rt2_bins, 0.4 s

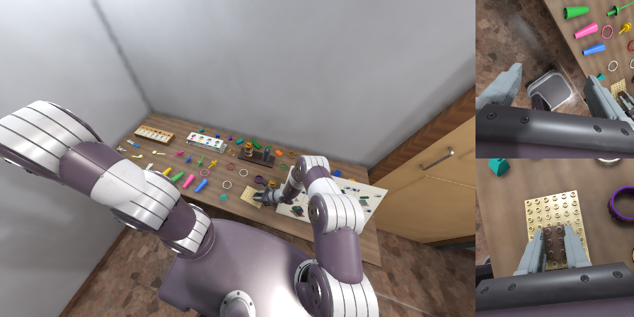R 401 46 37, 11 64 -76, 98 -17 0, 30. L 139 527 324, 29 1 -96, 71 -68 20, 94. Base. Camera 11 27 908, 56 20 -80, 34 -94 0

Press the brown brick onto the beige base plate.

0 128 128 126 128 128 128 199 128 128 128 128 128 128 0 128 128 128
